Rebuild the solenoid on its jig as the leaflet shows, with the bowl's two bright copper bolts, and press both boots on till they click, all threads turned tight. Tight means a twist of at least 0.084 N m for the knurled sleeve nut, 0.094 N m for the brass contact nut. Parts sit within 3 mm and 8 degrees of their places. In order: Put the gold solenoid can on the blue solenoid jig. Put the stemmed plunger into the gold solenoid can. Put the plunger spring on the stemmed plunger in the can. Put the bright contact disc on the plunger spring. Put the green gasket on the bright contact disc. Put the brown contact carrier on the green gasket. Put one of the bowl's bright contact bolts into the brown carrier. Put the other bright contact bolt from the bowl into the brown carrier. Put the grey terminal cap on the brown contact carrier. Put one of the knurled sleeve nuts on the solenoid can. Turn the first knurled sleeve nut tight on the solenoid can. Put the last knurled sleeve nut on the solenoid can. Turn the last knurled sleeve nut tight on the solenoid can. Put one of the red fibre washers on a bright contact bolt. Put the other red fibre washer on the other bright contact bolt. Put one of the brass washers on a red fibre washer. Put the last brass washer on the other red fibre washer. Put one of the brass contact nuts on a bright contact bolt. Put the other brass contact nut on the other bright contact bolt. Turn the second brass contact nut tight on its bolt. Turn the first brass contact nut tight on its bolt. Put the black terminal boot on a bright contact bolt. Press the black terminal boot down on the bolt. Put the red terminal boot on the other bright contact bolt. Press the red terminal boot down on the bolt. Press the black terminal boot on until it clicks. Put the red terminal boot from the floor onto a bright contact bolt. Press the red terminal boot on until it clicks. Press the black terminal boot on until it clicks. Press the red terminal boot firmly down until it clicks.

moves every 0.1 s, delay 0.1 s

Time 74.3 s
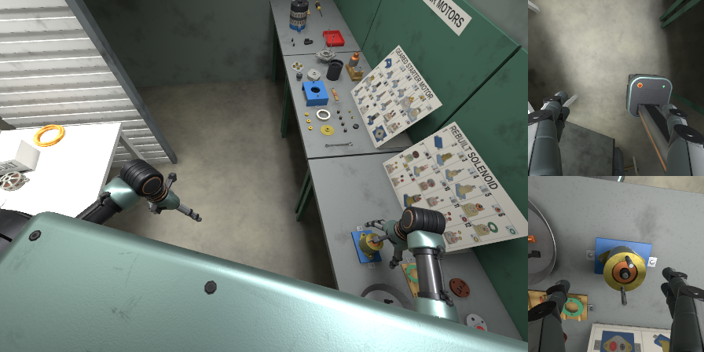C560 R600686293503600500474501597126t500426645i512574647m488574647e579620216 L426664313500600500597500475126t500575645i512426647m488426647e383598247

R502487497500497500500t500513500i500488500m500488500
R509478493500489500500t500512500i500489500m500489500
R518473487499480500500t500509500i500490499m500490499
R529476480499472501500t500506500i500490500m500490500
R539483474499466501500t500505500i500489500m500489500
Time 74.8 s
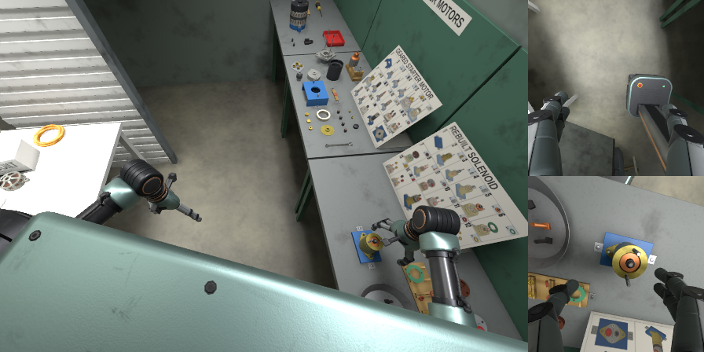C560 R605676289503600500454501589100t500441646i512558647m488558647e591615210 L426664313500600500597500475126t500575645i512426647m488426647e383598246

R544493471500464501500t500505500i500489500m500489500
R542503471500465502500t500506500i500491500m500490500
R538516474500463501500t500507500i500496500m500496500
R530528480500464501500t500508500i500497500m500497500
R522535485500468501500t500499500m500498500
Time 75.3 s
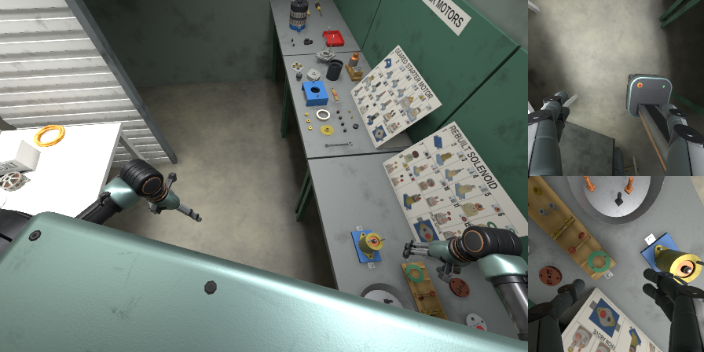C559 R627679275500600500408500539079t500449646i512546647m488546647e609600200 L426664313500600500597500475126t500575645i512426647m488426647e382598247

R514535490500473500500t500501500i500495500m500495500
R509528493500479499500t500503500i500499500m500499500
R506522495500485500500t500502500i500499500m500499500
R503515497500491500500t500505500i500497500m500498500
R501509498t500500499i500500499m500501500
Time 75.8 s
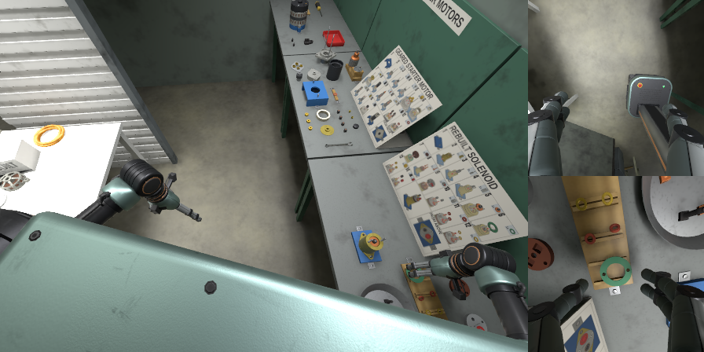C559 R634695271498600500400498500073t500452646i512543647m488543647e604606204 L426664313500600500597500475126t500575645i512426647m488426647e383598247

R500503499t500502500i500501500
Rt500501500
R499499500i500502500
hold
hold
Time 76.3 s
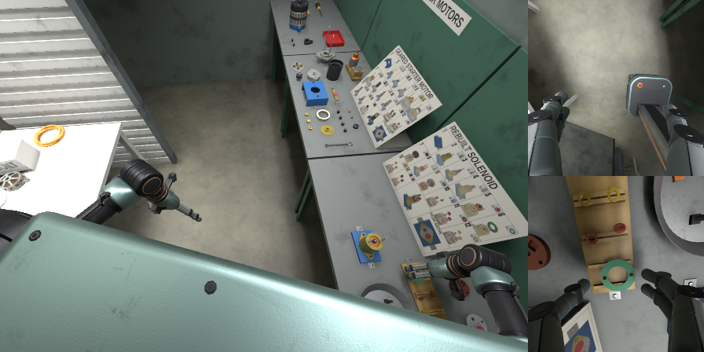C559 R633696271499600500400499498072t500455646i512543647m488543647e604606205 L426664313500600500597500475126t500575645i512426647m488426647e383598247

R500499499
R499502499500498500500
R498507500501494500500
R497511501501494500500
R498514500
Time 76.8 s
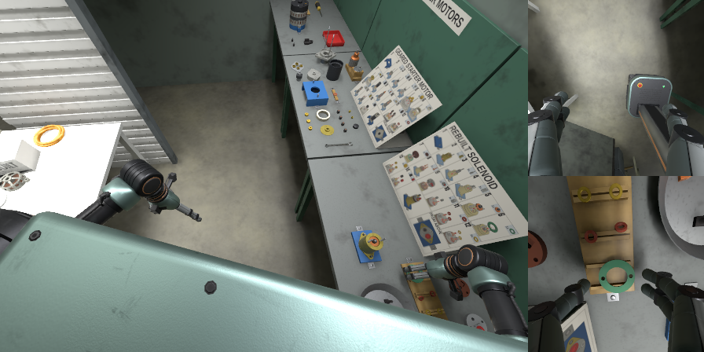C559 R633699271499600500400499493072t500455646i512544647m488543647e603607205 L426664313500600500597500475126t500575645i512426647m488426647e383598247

R499512500500499500500
R500509500
R500504499
hold
hold
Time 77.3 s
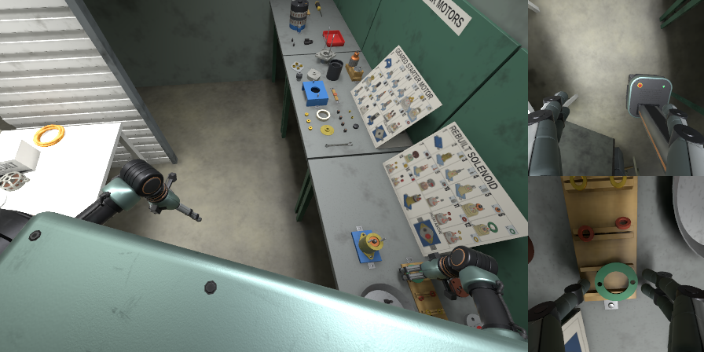C560 R633704271499600500400499491072t500455646i512544647m488543647e600610208 L426664313500600500597500475126t500575645i512426647m488426647e383598247

R500500499
Rt500504500i500496500m500496500
Rt500505500i500495500m500495500
Ri500495500
Rt500505500i500495500m500495500
Rt500505500i500495500m500495500
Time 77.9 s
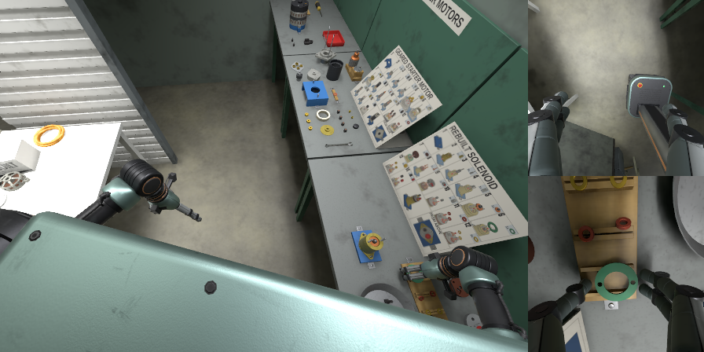C559 R633704271499600500400499491065t500458646i512540647m488539647e600610208 L426664313500600500597500475126t500575645i512426647m488426647e383598247

Rt500505500i500495500m500495500
Rt500505500i500495500m500495500
Rt500505500i500495500m500495500
Rt500501500i500495500m500495500
Rt500504499i500498499m500498499
Rt500507499i500497499m500496499
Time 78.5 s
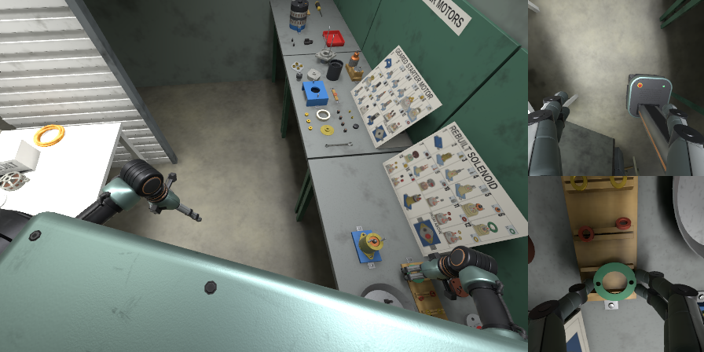C559 R633704271499600500400499491055t500461645i512533646m488533647e600610208 L426664313500600500597500475126t500575645i512426647m488426647e383598247

Rt500509499i500497499
Ri500496500m500495499
Ri500495500
hold
Ri500495499
hold
R499499499
R499493499
R497485501
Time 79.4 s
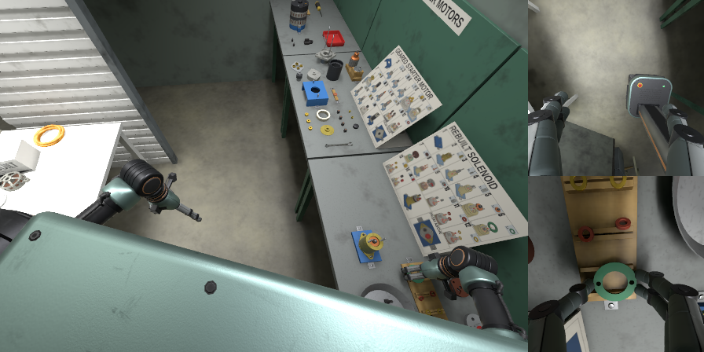C559 R633703271499600500400499491054t500462646i512533646m488533647e600609208 L426664313500600500597500475126t500575645i512426647m488426647e383598247

R487476509
R475469516
R466464520
R462461523
R461460524
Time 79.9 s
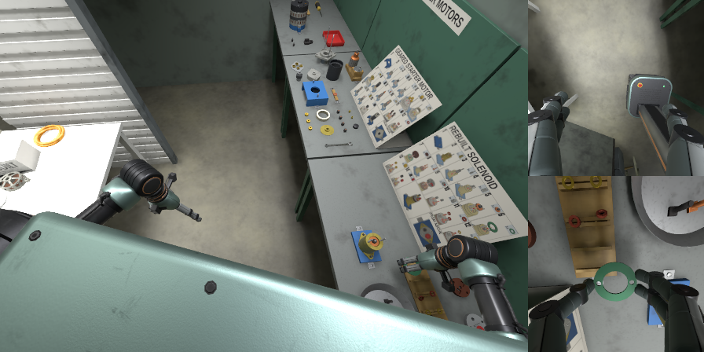C559 R621688279499600500400499491054t500462646i512534646m488533647e599610205 L426664313500600500597500475126t500575645i512426647m488426647e383598247

R461461525499499500500
R463466524
R464475523
R468490520
R474503515
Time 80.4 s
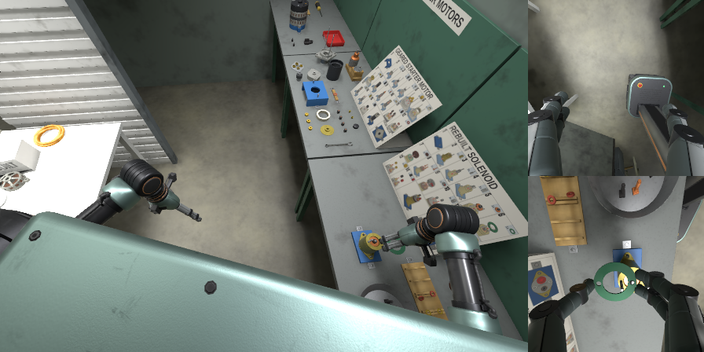C560 R601671292499600500400499490054t500462646i512534646m488533647e585618215 L426664313500600500597500475126t500575645i512426647m488426647e383598247

R484509509
R495509502
R500505499
hold
hold
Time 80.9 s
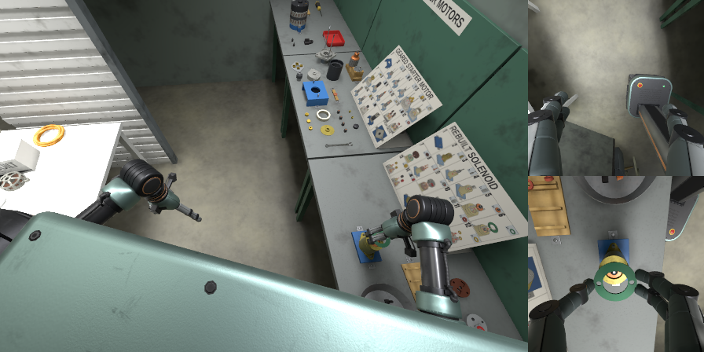C560 R595675295499600499400499490054t500462646i512534646m488533647e579620218 L426664313500600500597500475126t500575645i512426647m488426647e383598246

hold
hold
hold
hold
hold
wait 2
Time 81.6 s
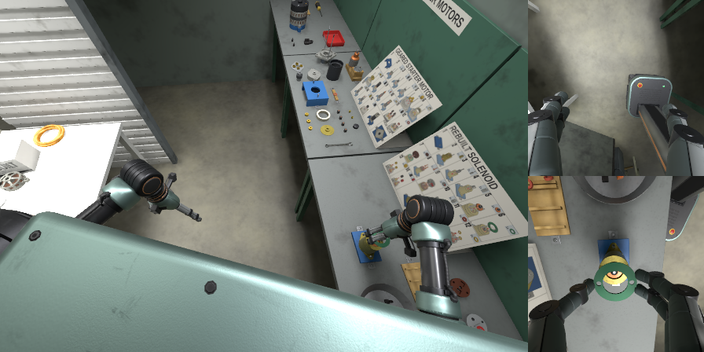C560 R595675295499600499400499490054t500462646i512534646m488533647e579620218 L426664313500600500597500475126t500575645i512426647m488426647e383598247

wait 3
R501503499
R501507500500499499500
R501507500
R500506499
R500505499500500500500
